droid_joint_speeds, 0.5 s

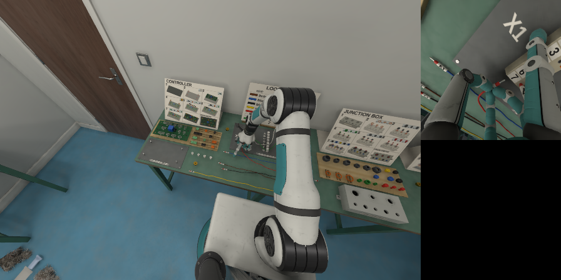R joints -12 56 93 7 35 104, 581 127 876, -9 5 -99, -14 -99 -4, 4, tips 0 -9 132, 100 -33 140, 7 9 133, -7 8 133, -94 -31 142. Torso joints 827. Base. Camera 12 206 1760, 53 14 -83, 25 -97 0

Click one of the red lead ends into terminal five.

[-0.01, 0.03, -0.09, -0.08, 0.07, 0.08, 1.00, 0.000, 0.000, 0.000, 0.005, -0.002, -0.004, 0.000, 0.000, 0.000, 0.000, 0.000, 0.000, -0.009, -0.003, -0.006, 0.000, 0.000, 0.000, 0.000]
